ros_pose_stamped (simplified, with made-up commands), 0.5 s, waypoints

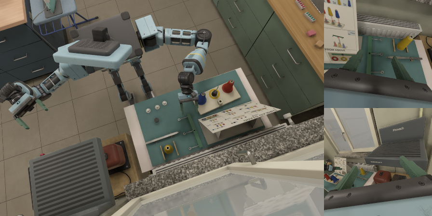R 418 -440 1218, 88 47 -7, 47 -88 -2, 110. L 602 311 969, 74 -16 -65, -20 -98 1, 76. Base. Camera 858 123 2037, -30 4 -95, 35 94 -7
right_pose: {position: {x: 0.4182, y: -0.4398, z: 1.2181}, orientation: {x: -0.711, y: -0.171, z: -0.659, w: 0.175}}
right_gripper: {position: 0.1100}
left_pose: {position: {x: 0.6025, y: 0.3111, z: 0.9690}, orientation: {x: 0.905, y: -0.089, z: 0.413, w: 0.046}}
left_gripper: {position: 0.0755}
base: {forward: 0.0000, left: 0.0000, turn_left: 0.000}

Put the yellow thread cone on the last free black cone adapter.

right_pose: {position: {x: 0.4181, y: -0.4398, z: 1.2180}, orientation: {x: -0.711, y: -0.171, z: -0.659, w: 0.175}}
left_pose: {position: {x: 0.6645, y: 0.1561, z: 0.9516}, orientation: {x: 0.888, y: -0.163, z: 0.422, w: 0.078}}
base: {forward: -0.0001, left: 0.0002, turn_left: 0.000}
